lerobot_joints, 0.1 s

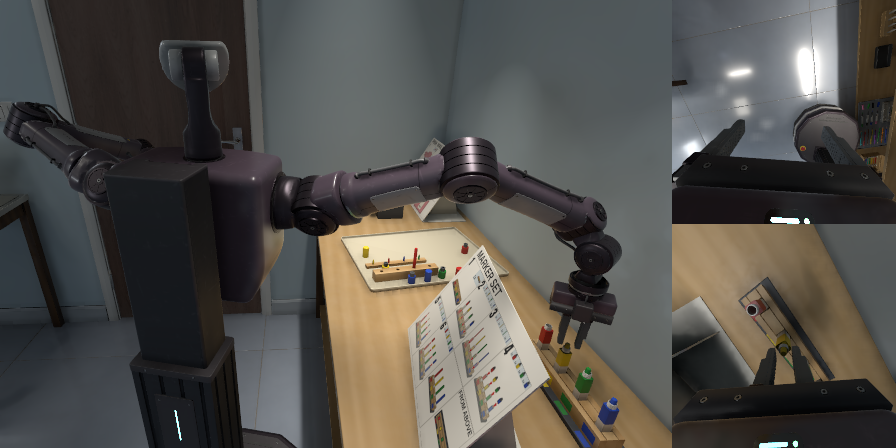R joints 31 119 -81 66 -54 41 -110, 92 -775 127, 0 0 -100, -28 -96 0, 22. L joints -35 116 18 114 -64 12 128, 404 380 94, 0 0 -100, 0 -100 0, 110. Torso joints 672. Base. Camera -693 -389 706, 90 15 -41, 17 -98 2
{"right_j1.pos": 30.6, "right_j2.pos": 119.4, "right_j3.pos": -81.1, "right_j4.pos": 66.4, "right_j5.pos": -54.4, "right_j6.pos": 40.8, "right_j7.pos": -110.4, "right_grip.pos": 20, "left_j1.pos": -34.7, "left_j2.pos": 116.0, "left_j3.pos": 18.2, "left_j4.pos": 113.6, "left_j5.pos": -64.0, "left_j6.pos": 12.0, "left_j7.pos": 128.2, "left_grip.pos": 100, "t1.pos": 671.6, "forward.pos": 0.0, "left.pos": 0.0, "turn_left.pos": 0.0}

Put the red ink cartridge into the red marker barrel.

{"right_j1.pos": 28.2, "right_j2.pos": 120.6, "right_j3.pos": -76.4, "right_j4.pos": 68.1, "right_j5.pos": -56.8, "right_j6.pos": 40.7, "right_j7.pos": -109.5, "right_grip.pos": 20, "left_j1.pos": -34.8, "left_j2.pos": 116.0, "left_j3.pos": 18.2, "left_j4.pos": 113.5, "left_j5.pos": -64.0, "left_j6.pos": 12.0, "left_j7.pos": 128.1, "left_grip.pos": 100, "t1.pos": 671.6, "forward.pos": 0.0, "left.pos": 0.0, "turn_left.pos": 0.0}
